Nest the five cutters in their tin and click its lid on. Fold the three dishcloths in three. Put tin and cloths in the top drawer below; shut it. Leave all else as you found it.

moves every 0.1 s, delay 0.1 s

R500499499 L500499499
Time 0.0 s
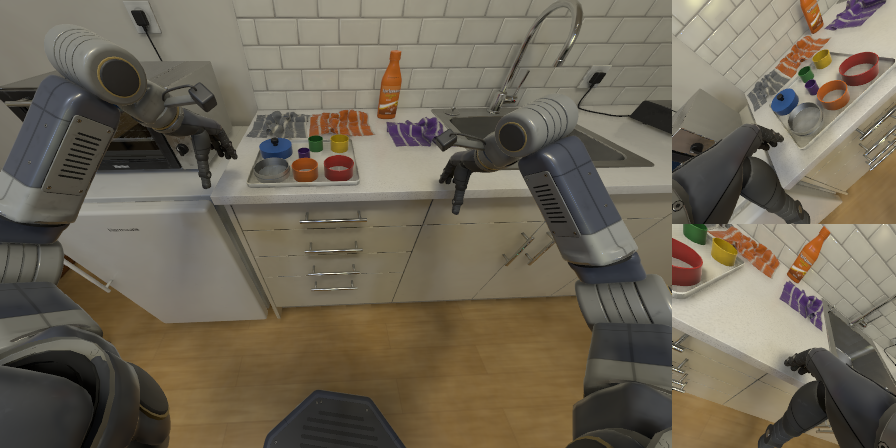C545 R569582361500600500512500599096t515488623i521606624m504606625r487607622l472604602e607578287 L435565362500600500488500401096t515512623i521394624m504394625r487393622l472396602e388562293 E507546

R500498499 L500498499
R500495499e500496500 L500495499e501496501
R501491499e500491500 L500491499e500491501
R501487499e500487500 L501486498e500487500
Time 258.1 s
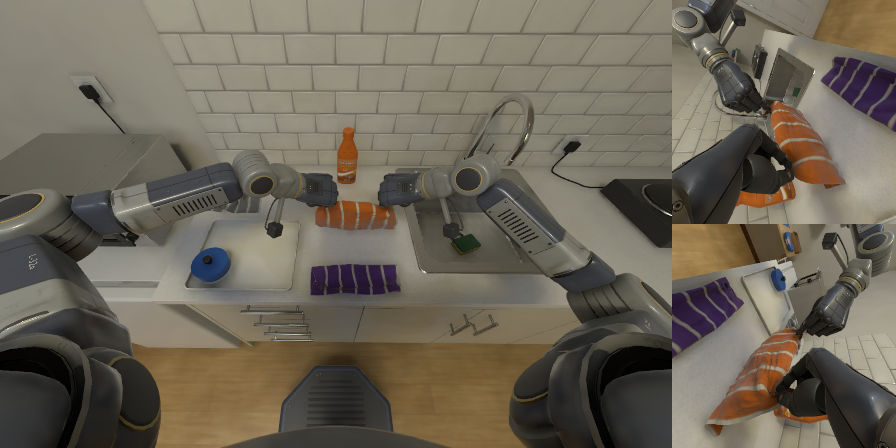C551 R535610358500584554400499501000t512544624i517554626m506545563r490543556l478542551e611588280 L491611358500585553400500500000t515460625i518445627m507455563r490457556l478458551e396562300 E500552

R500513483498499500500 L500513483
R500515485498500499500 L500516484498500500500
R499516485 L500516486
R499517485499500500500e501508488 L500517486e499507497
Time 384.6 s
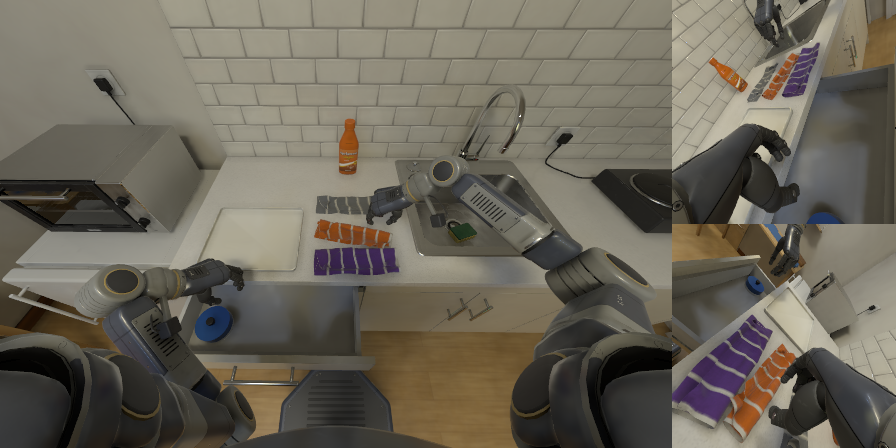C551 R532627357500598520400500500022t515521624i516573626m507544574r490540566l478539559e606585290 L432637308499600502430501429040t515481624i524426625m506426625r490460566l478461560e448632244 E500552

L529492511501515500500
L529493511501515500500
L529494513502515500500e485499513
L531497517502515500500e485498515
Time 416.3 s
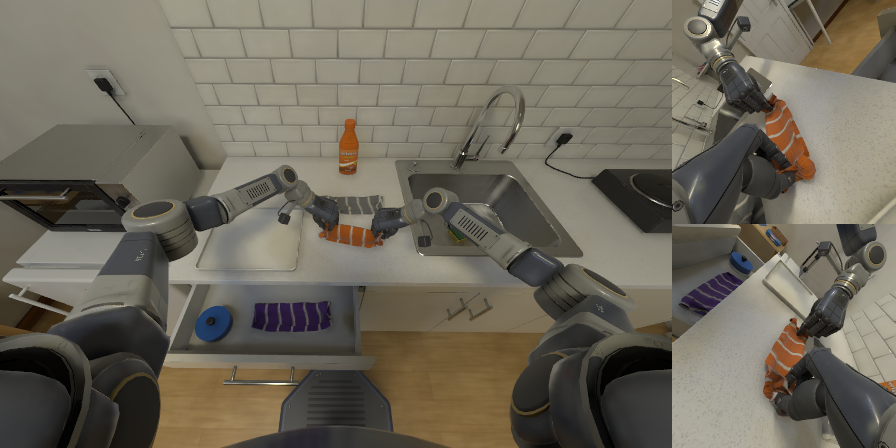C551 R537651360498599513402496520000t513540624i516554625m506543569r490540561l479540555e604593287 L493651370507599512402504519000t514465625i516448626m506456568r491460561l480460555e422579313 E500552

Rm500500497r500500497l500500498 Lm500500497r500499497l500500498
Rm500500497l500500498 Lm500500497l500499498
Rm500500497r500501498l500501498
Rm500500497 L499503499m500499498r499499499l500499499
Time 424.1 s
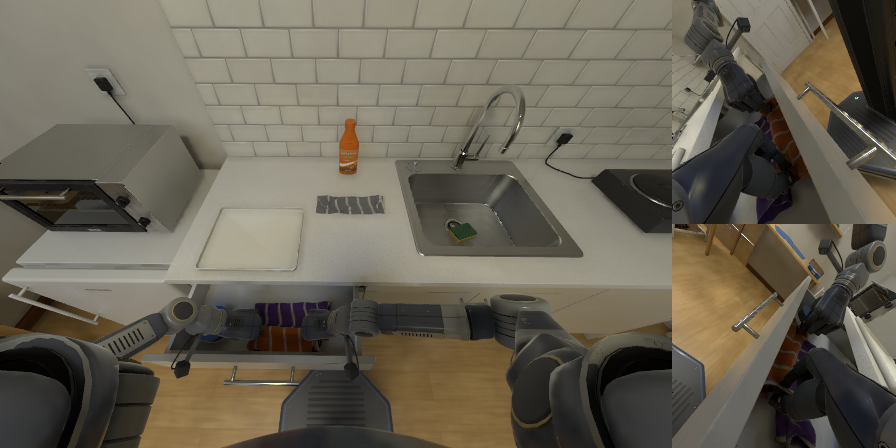C551 R485681291496599510400496501000t513540624i516554625m506545563r490543556l478542551e589611283 L440680291504599510400504501000t514465625i517449625m506455563r490457556l478458551e379586237 E500552

R502510499 L500510500
R502510499 L501510500
R501508500 L500507500
R501505500 L500504500
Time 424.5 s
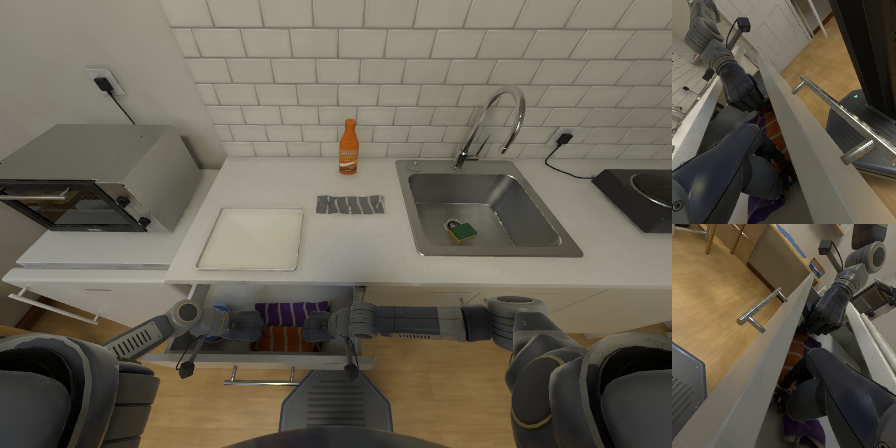C551 R486685291496599510400496501000t513540624i516554625m506545563r490543556l478542551e588612282 L440685292504599510400504501000t514465625i517449625m506455563r490457556l478458551e380589237 E500552

L500502500
hold
hold
R502500500t504522491 L499500499t504473490
R504501500t503513495i502486494m500500502r500499502l500499501 L497500499t503482493i503513494m500500503r500501502l500501501
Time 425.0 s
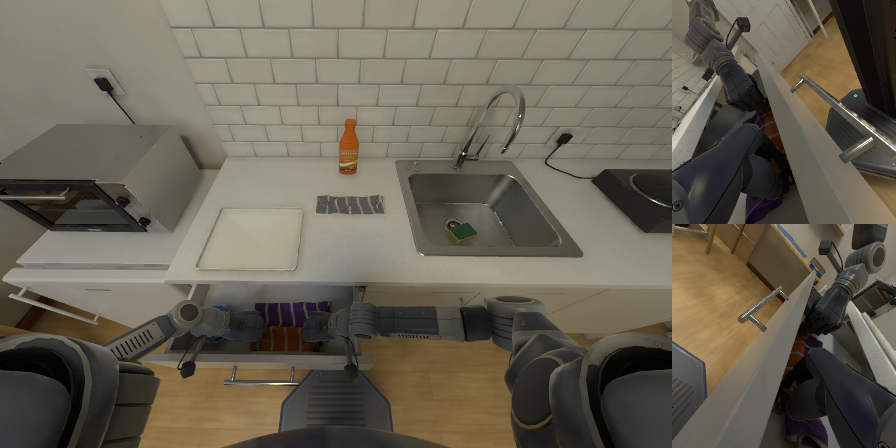C551 R486686292496599510400496501000t513540624i516554625m506545563r490543556l478542551e587612282 L440686292504599510400504501000t514465625i517449625m506455563r490457556l478458551e381590237 E500552

R505501499t502495499i500504499m500498504r500499504l501498506 L497500499t502500498i500493500m500501506r500502505l501502505
R505500499t502483500i499516500m500499509r500497507l501498505 L497500499t501513499i498481500m500503509r500504507
R505500499t502480501i499518500m500499505r500498507l501499507 L496499499t500517501i496481499m500501508r500502507l500501504
R504500499i499516500r500499505 L497499499t500514501i497484499m500500503
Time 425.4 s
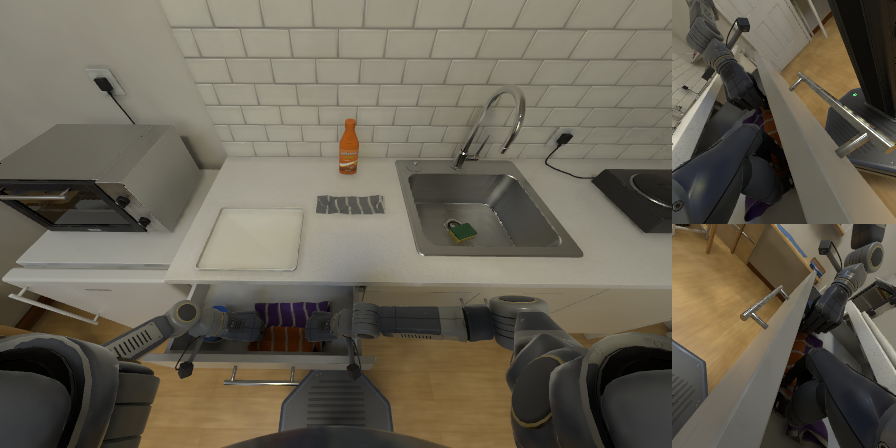C551 R487686292496599510400496501008t515531624i516564625m506543570r490541562l479540556e589611282 L438686292504599510400504501008t515470624i516436626m506457570r490460562l479460555e381590237 E500552

R503500499t500494500i500506500m500500502r500500502l500500502 L498500499t500505500i499495499m500499502r500499503l500500502
R503499499i500501500m500500504r500500502l500500501 L498500499m500499502r500500502
R504499499i500498500r500500501 L498499499i500501500r500500501l500500502
R504500499 L497499500m500500501e499497502
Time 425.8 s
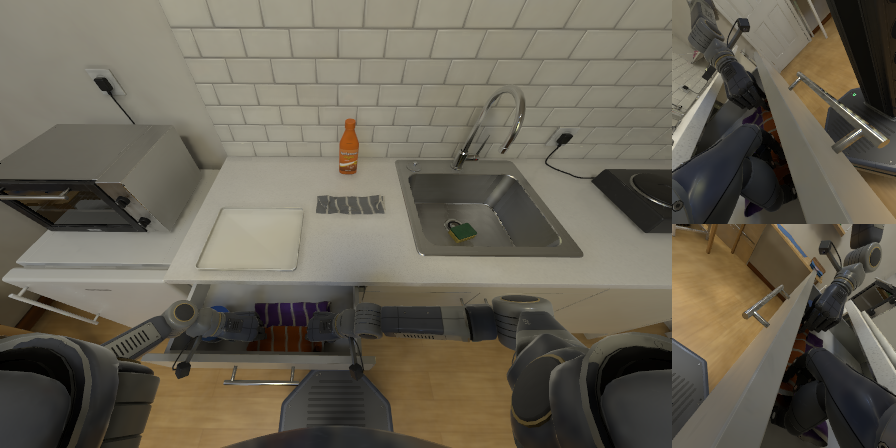C551 R489686292496599510400496501022t515521624i515573625m506543573r490540566l479539559e590611282 L437686292504599510400504501022t515478624i515427625m506456574r490460566l478460558e381590236 E500552

R504500499 L497500500
R504500500 L498500499l501501501
R504500500 L498499499
R503500499 L498499499
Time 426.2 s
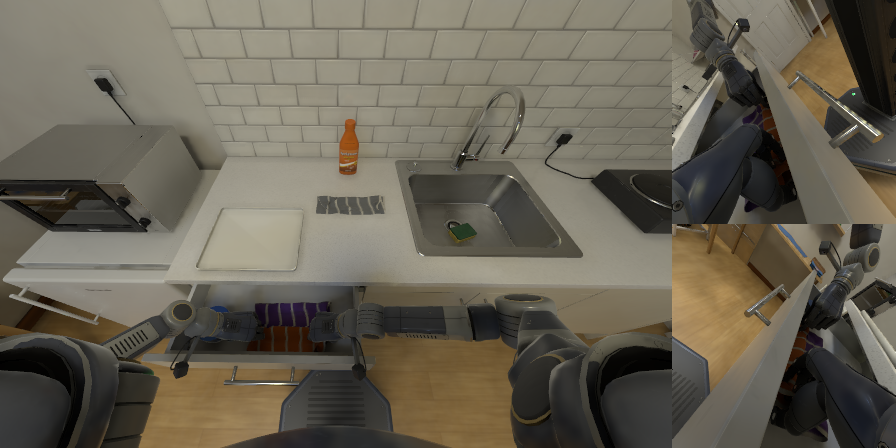C551 R490687292496599510400496501022t515521624i515572625m507543574r490540566l479539560e591610282 L436687292504599510400504501022t515479624i515427625m506457574r490460566l478460559e381590236 E500552

R502500499
hold
hold
R502499499 L499499499
R504499499 L497499499
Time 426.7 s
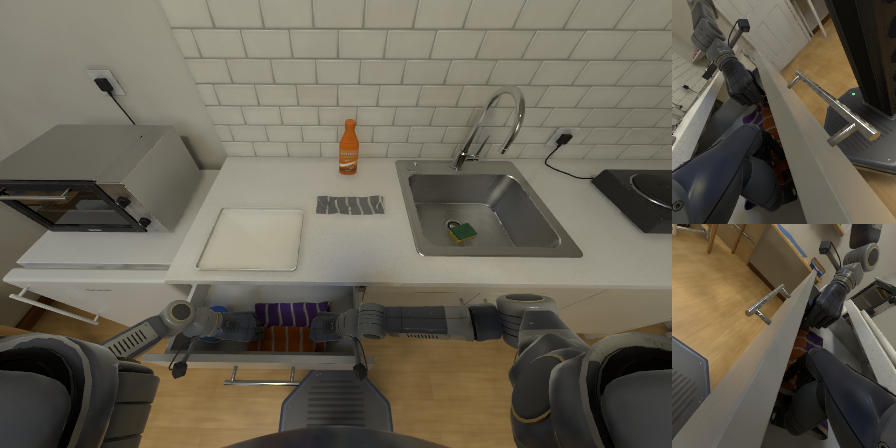C551 R491687292496599510400496501022t515521624i515572625m507543574r490540566l479539560e591610282 L435686292504599510400504501022t515479624i515427625m506457574r490460566l479461559e381590236 E500552

R506498499 L495498499
R508497499 L494497500
R507495499 L494495500
R506492500 L495492499
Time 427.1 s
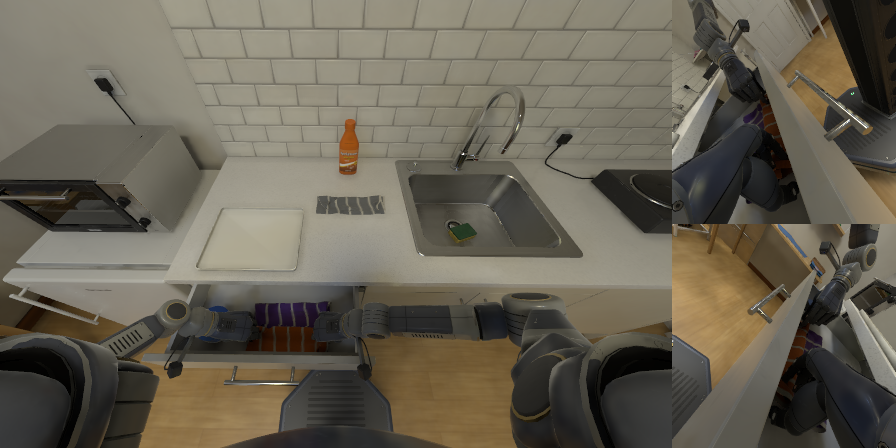C551 R494686292496599510400496501022t515521624i515572625m507543574r490540566l479539560e593608282 L432685292504599510400504501022t515479624i515427625m506457574r490460566l479461559e381589235 E500552

R505488500 L497488499
R503484500 L498484500
R502481501 L500480501e494487500
R501478502 L501478502e493484501
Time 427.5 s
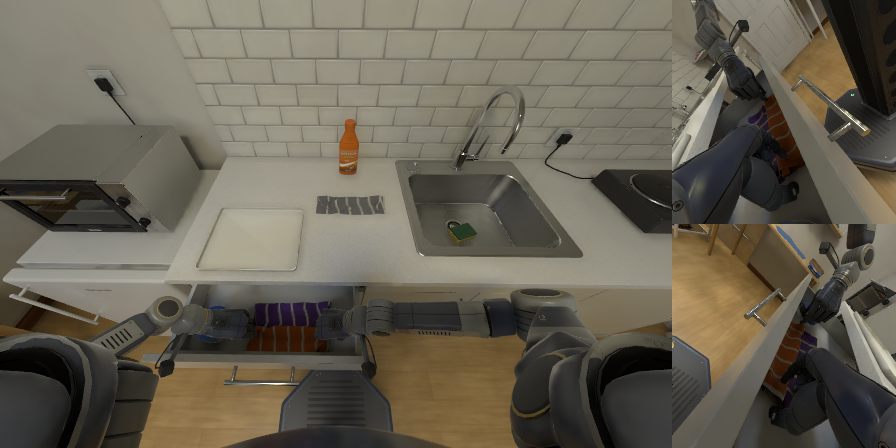C551 R495680292496599510400496501022t515521624i515572625m507543574r490540566l479539560e596605283 L431680292504599510400504501022t515479624i515427625m506457574r490460566l479461559e379586233 E500552

R501475503 L502475504e494484501
R501473504 L502472505e495485501
R501472505 L502471505e495484502
R501472505 L503472505e495483502
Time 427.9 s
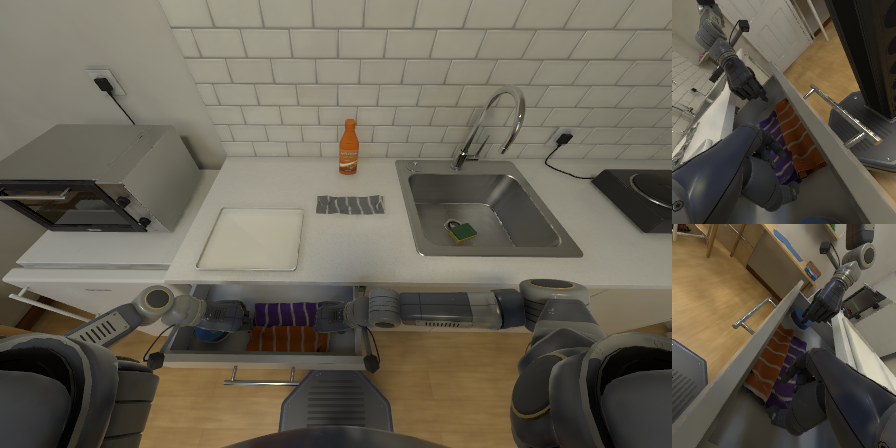C551 R495668294496599510400496501022t515521624i515572625m507543574r490540566l479539560e598601286 L431668294504599510400504501022t515479624i515427625m506457574r490460566l479461559e377578234 E500552

R501478504 L503478504e496487502
R501485502 L502486502e498493501
R501492500 L501493500e499496501
hold
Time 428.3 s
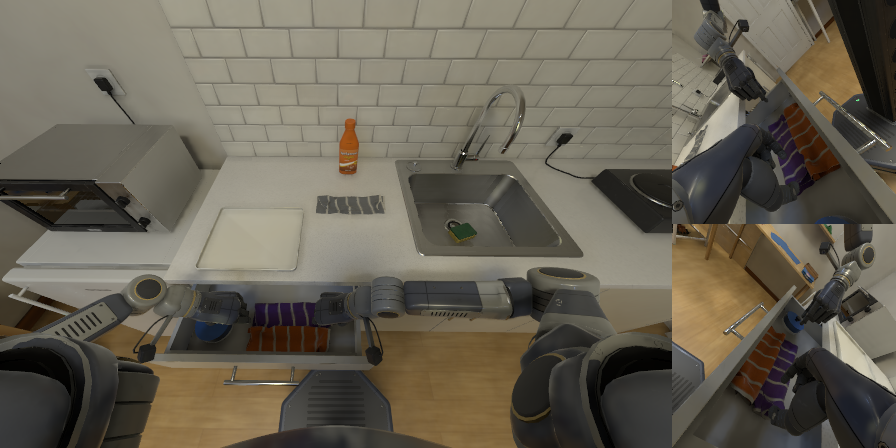C551 R495660296496599510400496501022t515521624i515572625m507543574r490540566l479539560e600596289 L432659296504599510400504501022t515479624i515427625m506457574r490460566l479461559e375573234 E500552

hold
R498504497499499500500i500501500 L504503497t500499500i500502500
R494508495498499499500t500506499i500495499m500500499r500500499l500500499 L507507495499500501500t500495500i501505500m500500499
R490513491497500499500t500501500i500499500m499500500r499500500l500499500 L510513491497500502500t500499500i500501500m499500500
